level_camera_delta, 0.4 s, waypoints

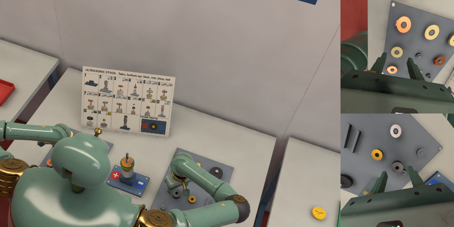R 142 1581 805, 0 100 0, -89 0 -46, 56. L -338 1575 913, 0 100 0, 35 0 94, 56. Base. Camera 1641, 6 79 60, 100 -7 0

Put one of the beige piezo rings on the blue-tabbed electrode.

R500500500 L499541499500501500500 B500500500
